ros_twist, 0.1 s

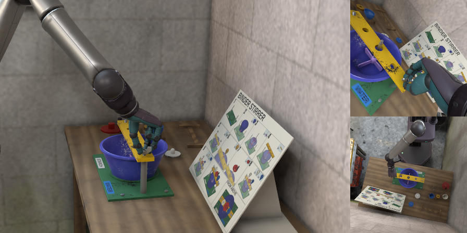R 522 -209 143, 4 -3 -100, 97 23 3, 9, tips 14 32 124, 24 55 125, 6 58 126, -10 43 56, -22 41 51. Base. Camera -11 -1604 746, 39 87 -32, 92 -39 4

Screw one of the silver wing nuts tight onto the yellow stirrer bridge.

twist: {linear: {x: 0.006, y: 0.002, z: 0.010}, angular: {x: 0.17, y: 0.19, z: -0.04}}
gripper: {position: 0.000}
thumb: {thumb_x: -0.014, thumb_y: -0.061, thumb_z: 0.019}
index: {index_x: 0.001, index_y: 0.024, index_z: 0.005}
middle: {middle_x: 0.006, middle_y: 0.033, middle_z: 0.002}
ring: {ring_x: 0.000, ring_y: 0.000, ring_z: 0.000}
little: {little_x: 0.000, little_y: 0.000, little_z: 0.000}
cmd_vel: {linear: {x: 0.000, y: 0.000}, angular: {z: 0.00}}
